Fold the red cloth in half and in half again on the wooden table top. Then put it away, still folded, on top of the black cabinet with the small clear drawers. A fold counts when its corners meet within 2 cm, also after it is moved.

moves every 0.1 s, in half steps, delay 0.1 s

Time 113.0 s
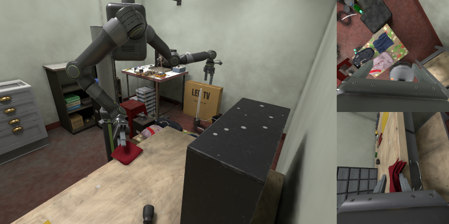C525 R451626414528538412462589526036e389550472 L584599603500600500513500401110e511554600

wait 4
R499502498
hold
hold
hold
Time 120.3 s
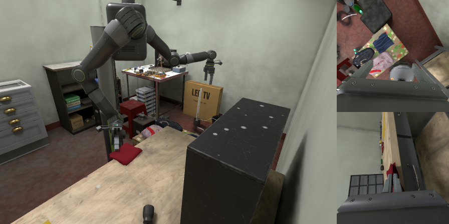C525 R443631416525523406479596518003e393555474 L584599603500600500513500401110e511554600

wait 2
R497502499501500502540
R497502499501500502540
R497502499503500501540
R497502499503500501540
R497502499503500501540
R499500498500500500540
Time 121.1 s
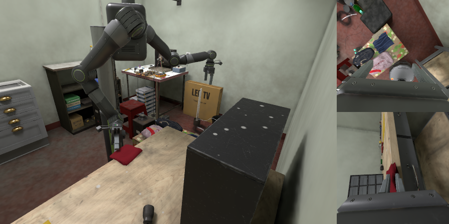C525 R443631416525524406479596519028e393555474 L584599603500600500513500401110e511554600

hold
hold
R497500499
R497502499
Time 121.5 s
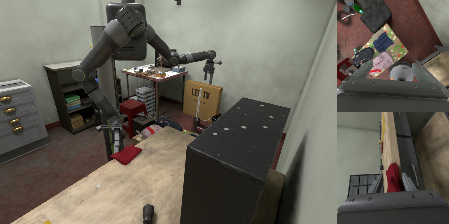C525 R443631416525524406479596519054e393555474 L584599603500600500513500401110e511554600

hold
R500504500
R499508498
R499512498
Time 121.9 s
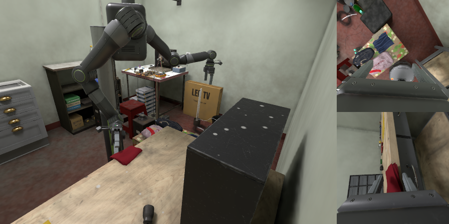C525 R443632416525524406479596519054e394556474 L584599603500600500513500401110e511554600

R500512500
R500508500
hold
hold
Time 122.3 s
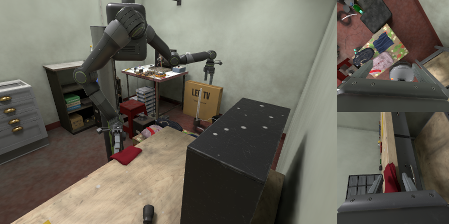C525 R444634416525524406479596519054e395557473 L584599603500600500513500401110e511554600

hold
R505500497508488505500
R511498495516476506500
R512498497518472505500
R512498497516472506500
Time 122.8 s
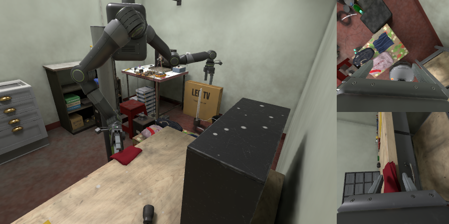C525 R445634415535532412474594523054e390553471 L584599603500600500513500401110e511554600

R514498496516472506500
R512500497516474506500
R507508500509484503500
R502516499
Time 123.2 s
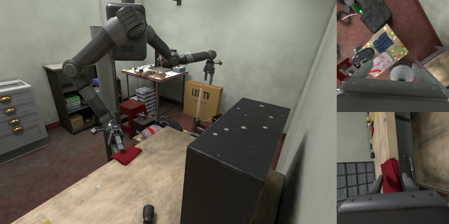C525 R448634415548542423465590528054e387548467 L584599603500600500513500401110e511554600

R500518500
R498516501
R502510499500504500500
R504504495501506502500
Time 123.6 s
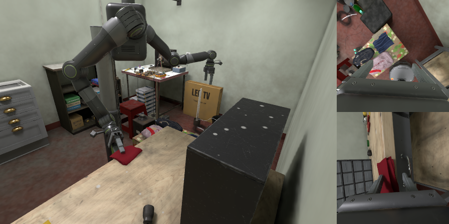C525 R449638415550543425464589528054e388550466 L584599603500600500513500401110e511554600

R507502493501508502500
R507504493500508500500
R504504495
hold
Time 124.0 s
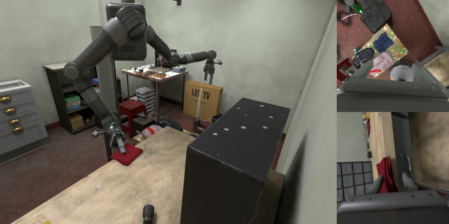C525 R450638414546543422466589529054e390551466 L584599603500600500513500401110e511554600

hold
hold
R499494498503498501500
R499486498500496500500
R497480495493496493500
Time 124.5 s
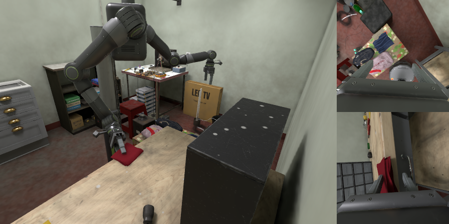C525 R451637413546543423466589529054e389550465 L584599603500600500513500401110e511554600

R495478492488496484500
R493476493484494479500
R493476497483494478500
R496478500489496486500
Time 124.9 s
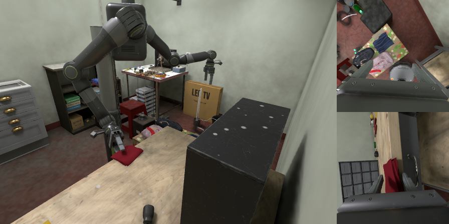C525 R450633412553532421474594521054e389550465 L584599603500600500513500401110e511554600

R498480501
R498480501499500498500
R496484500
R498486501
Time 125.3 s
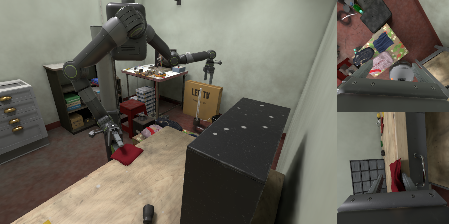C525 R450628412556524421480597515054e388549466 L584599603500600500513500401110e511554600

R498490501
R497494499
hold
hold
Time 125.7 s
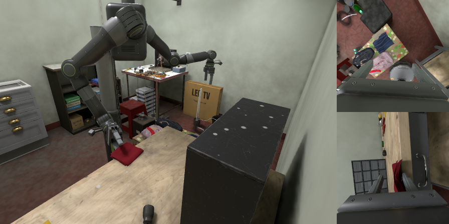C525 R449626412556524421480597515054e387548466 L584599603500600500513500401110e511554600

hold
R500500500500500500460
R500500500500500500460
R497498499500500500460
hold
R497500499
R500500500500500500460
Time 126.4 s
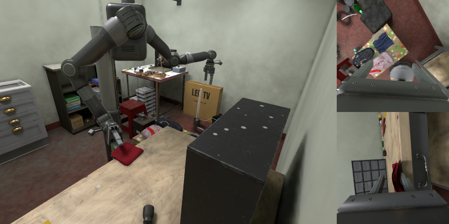C525 R449625412556524421480597515040e386548466 L584599603500600500513500401110e511554600

hold
hold
hold
hold
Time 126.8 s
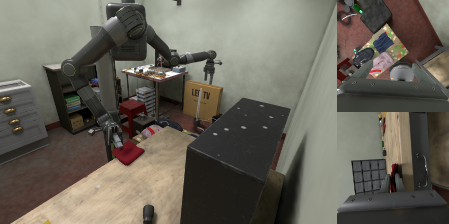C525 R450626412556524421480597515010e387548466 L584599603500600500513500401110e511554600

hold
hold
R497500499
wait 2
R512474500501500502500
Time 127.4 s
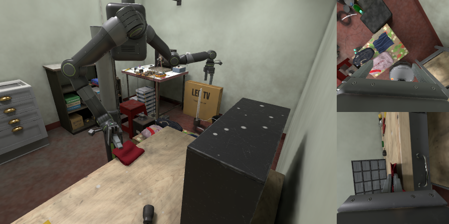C525 R450626412556524421480597515005e387548466 L584599603500600500513500401110e511554600

R526446500505500504500
R532438498506500506500
R535438499504500507500
R541438497504500507500
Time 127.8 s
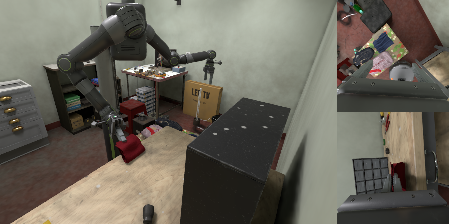C525 R457613412554530421475595519005e382541466 L584599603500600500513500401110e511554600

R549440495503500505500
R560444490505500504500
R569444489506500506500
R578446488504500507500
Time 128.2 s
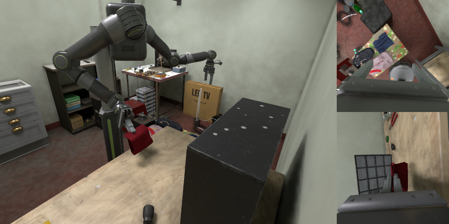C525 R470600410553535423472593523005e381539461 L584599603500600500513500401110e511554600

R582448488504500507500
R582448488505500508500
R582448488505500508500
R583448489504500507500
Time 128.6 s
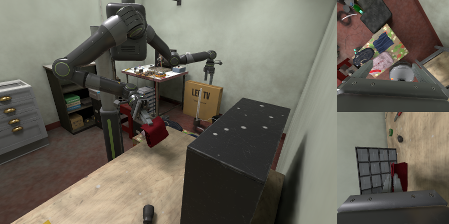C525 R489588408551541424466590526005e391547443 L584599603500600500513500401110e511554600

R585448488504500507500
R584448487507500507500
R582446488507500507500
R581444489504502507500
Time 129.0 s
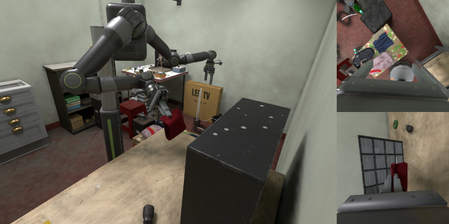C525 R506578405549546426462588529005e407552424 L584599603500600500513500401110e511554600

R579442490504502507500
R574436493505500508500
R566430496508500509500
R558424498509500511500
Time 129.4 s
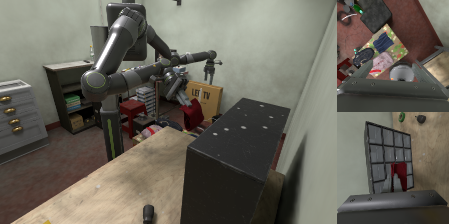C525 R524565403546552428457584533005e437548401 L584599603500600500513500401110e511554600

R554418499510500512500
R550414501509500513500
R548412500509502513500
R545412500510502512500
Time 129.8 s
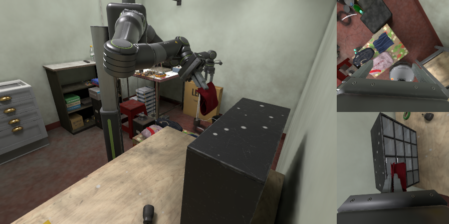C525 R537547402541560431450578538005e465520385 L584599603500600500513500401110e511554601

R546416497510500512500
R546428487510498512500
R549442473508500509500
R553458457505500504500
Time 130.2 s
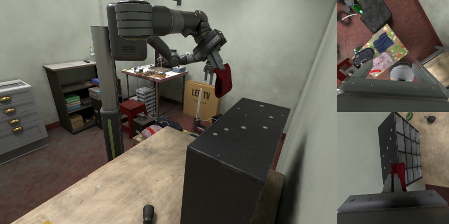C525 R550529399534569436443569545005e478495383 L584599603500600500513500401110e511554601

R555474441
R555486429
R553498423
R551506427
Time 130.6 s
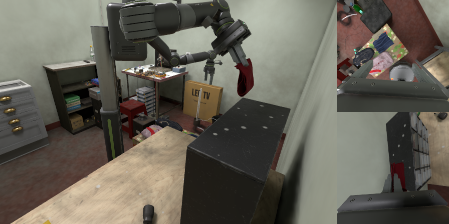C525 R563525384533570437443568546005e481498384 L584599603500600500513500401110e511554601

R546510435
R537512450
R524514468498500501500
R510508486
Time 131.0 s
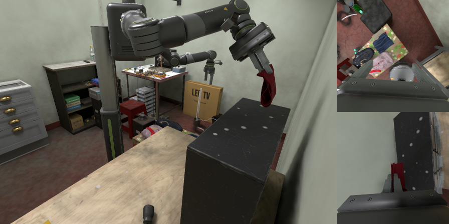C525 R572528373534570437443568545005e485506385 L584599603500600500513500401110e511554601

R499502498
hold
hold
hold
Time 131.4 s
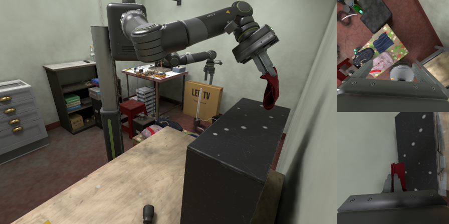C525 R573528372533570437442568545005e486509386 L584599603500600500513500401110e511554601

hold
R496496500
R494494502
hold
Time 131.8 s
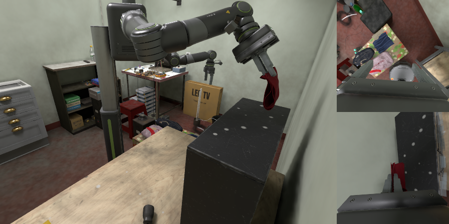C525 R573528372533570437442568545005e486509386 L584599603500600500513500401110e511554601

hold
hold
hold
R514518489
R530540476
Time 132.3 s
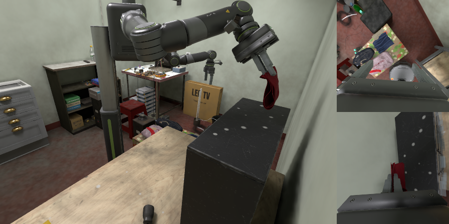C525 R573528372533570437442568545005e486509386 L584599603500600500513500401110e511554601

R525548479
R509544492
R488536508
R472528520
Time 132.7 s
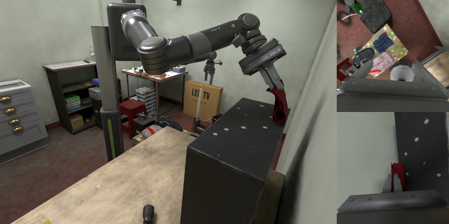C525 R578539368533570437442568545005e489520389 L584599603500600500513500401110e511554601

R464522525
R464518525
R466516524
R467514523
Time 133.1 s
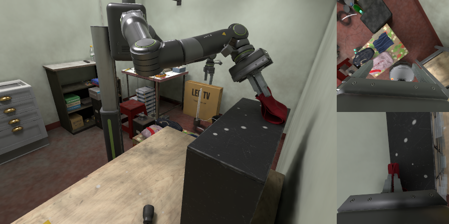C525 R571544373534569436443569545005e483519387 L584599603500600500513500401110e511554601

R479508516
R490500506
hold
hold
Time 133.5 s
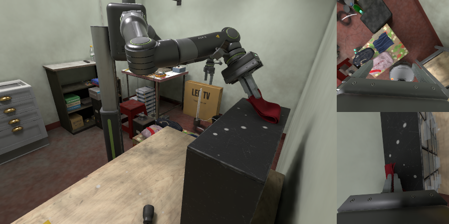C525 R568546375533570437443568545005e481518387 L584599603500600500513500401110e511554601

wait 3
R497496502
hold
hold
R492498505490500488500
R489500509481500474500
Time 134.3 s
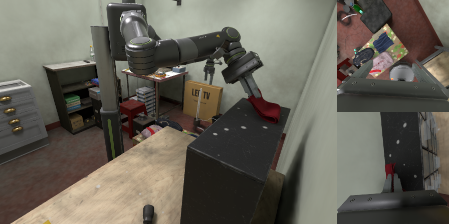C525 R568546376536566434445572543005e480519386 L584599603500600500513500401110e511554601

R486502511479500471500
R487502513477500472500
R489506512478500474500
R488510508482500476500
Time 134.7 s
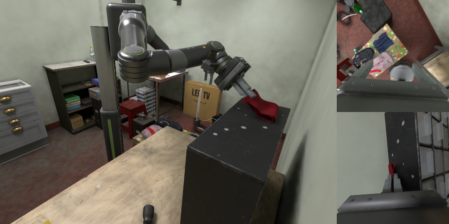C525 R566548378548546425462588530005e473528388 L584599603500600500513500401110e511554601

R487514501489500486500
R486518493
R485514484
R480510477
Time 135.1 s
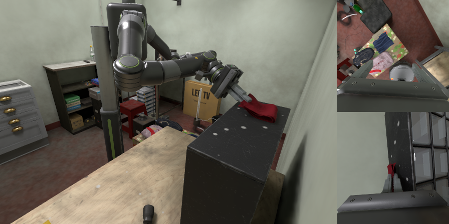C525 R564551377551539423468591525005e469533390 L584599603500600500513500401110e511554601

R481506474
R483502473
R484502475
R485502476
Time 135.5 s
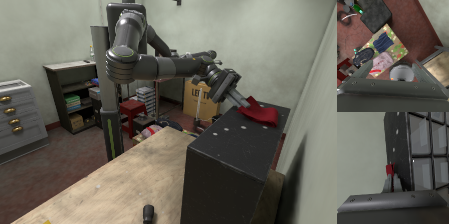C525 R561553370551539423468591525005e465524386 L584599603500600500513500401110e511554601

R490500485
hold
hold
hold
hold
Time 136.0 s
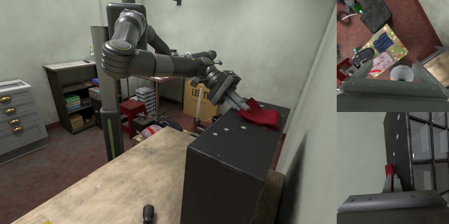C525 R560554368551539423468591525005e464521385 L584599603500600500513500401110e511554601

hold
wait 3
R490496495493500504500
R485496488487500509500
R480496484483500511500
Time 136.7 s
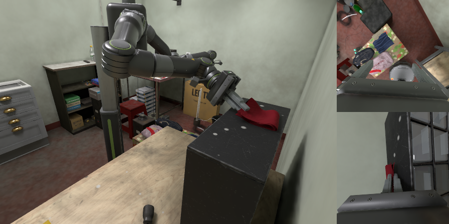C525 R559553367549537422464591521005e463521385 L584599603500600500513500401110e511554601

R478496481481500512500
R480496480483500514500
R482496483484500512500
R487496491488500508500
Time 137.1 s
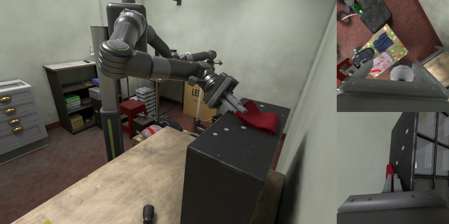C525 R555553362546532417456589510005e461521385 L584599603500600500513500401110e511554601

hold
hold
hold
R503484501506500494540
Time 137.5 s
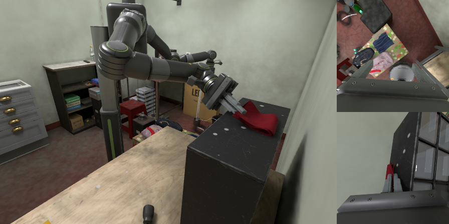C525 R555553362546531416454589508005e461522385 L584599603500600500513500401110e511554601

R506472498512500490540
R508470497516500488540
R504474495517500486540
R501478494517500486540
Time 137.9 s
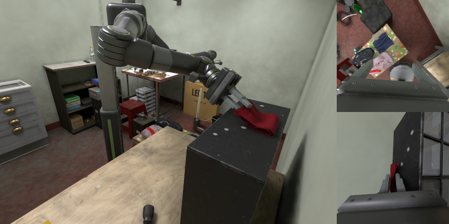C525 R557548361549536420463591518030e463507382 L584599603500600500513500401110e511554601

R497484495516500488536
R494492499510500494500
R496498500
hold
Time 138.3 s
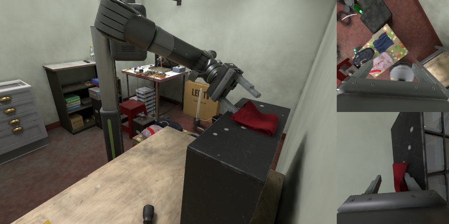C525 R557547360551539423468591525066e465495381 L584599603500600500513500401110e511554601

hold
hold
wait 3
R492496503
hold
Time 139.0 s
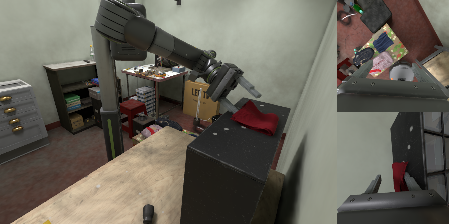C525 R557547360550539423468591525066e465496381 L584599603500600500513500401110e511554601

hold
hold
R494496502500504504500
R494496502502510511500
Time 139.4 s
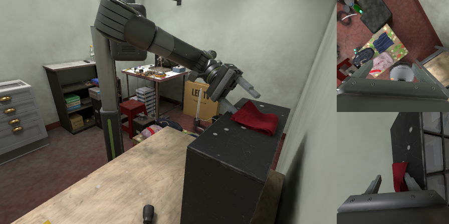C525 R557547360550539423467591525066e465497381 L584599603500600500513500401110e511554601

R491498504504514517500
R487500506506514520500
R484500508507514522500
R479498509507514522500
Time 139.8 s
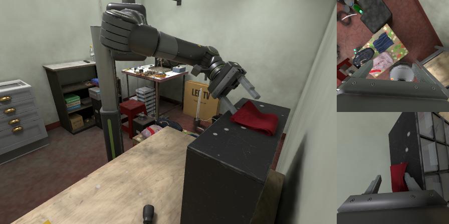C525 R555547361536548420458585532066e468505382 L584599603500600500513500401110e511554601

R476498511506512520500
R474500515505508518500
R473498517505506516500
R473492517503506512500
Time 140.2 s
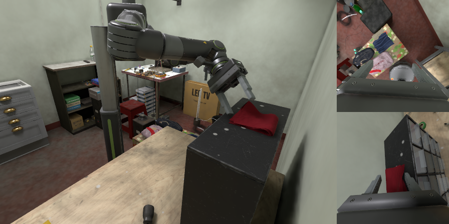C525 R551548364522556420449576540066e470507383 L584599603500600500513500401110e511554601

R481492512500504507500
hold
hold
hold
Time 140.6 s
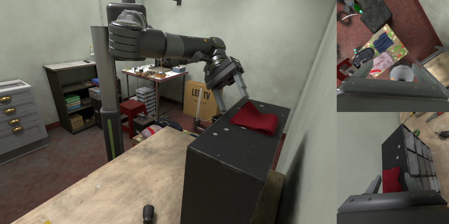C525 R549547365517558420446573541066e471508383 L584599603500600500513500401110e511554601

hold
hold
hold
R496498500
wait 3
R508476509497494488500
R521456515491488475500
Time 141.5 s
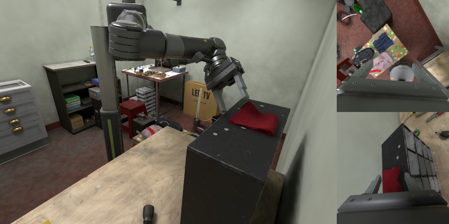C525 R549548365517558420446573541066e471508383 L584599603500600500513500401110e511554601

R524450518491488470500
R525456517491488470500
R529468515489486472500
R531480511487486473500
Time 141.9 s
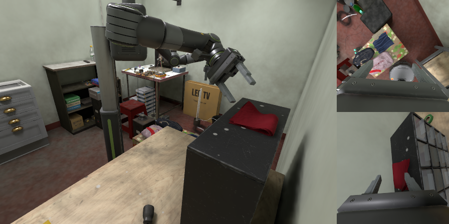C525 R556538369538545419461587530066e470500382 L584599603500600500513500401110e511554601

R534486509484486472500
R534490509484486472500
R528496510485488474500
R521504510488488477500
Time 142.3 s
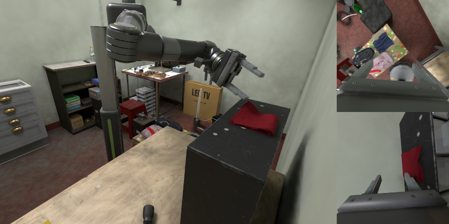C525 R564536371554527420478596517066e468516384 L584599603500600500513500401110e511554601

R509516511490490485500
R499528510495494492500
R492534510498498497500
R492532510
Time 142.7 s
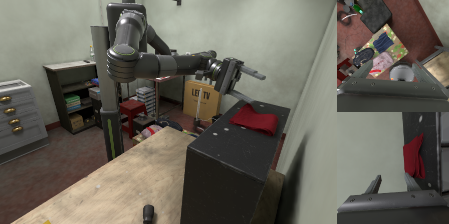C525 R566541373560517422487599511066e465529388 L584599603500600500513500401110e511554601

R494526509
R495518508
R496508505
hold
